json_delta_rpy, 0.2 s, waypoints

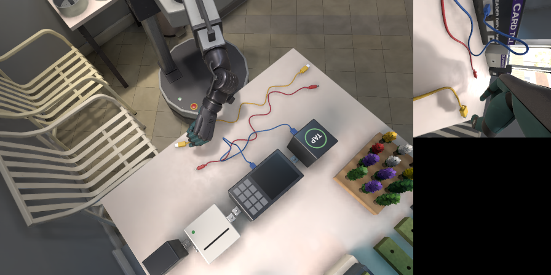R 623 -304 58, -27 -72 -64, 94 -35 0, 16, tips 15 23 122, 15 72 123, 6 36 86, -9 31 78, -18 32 70. Base. Camera 953 -325 906, -34 8 -94, 49 87 -10

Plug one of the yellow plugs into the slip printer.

{"arm": {"position": {"x": -0.6, "y": 0.2, "z": 0.2}, "rotation": {"roll": 0.1, "pitch": -0.1, "yaw": -0.1}, "thumb": {"thumb_x": 0.1, "thumb_y": -0.2, "thumb_z": 0.0}, "index": {"index_x": -0.1, "index_y": 0.3, "index_z": 0.0}, "middle": {"middle_x": -0.1, "middle_y": -0.1, "middle_z": -0.4}, "ring": {"ring_x": 0.0, "ring_y": -0.2, "ring_z": -0.8}, "little": {"little_x": 0.3, "little_y": 0.3, "little_z": -0.2}}, "base": {"forward": 0.0, "left": 0.1, "turn_left": 0.0}}
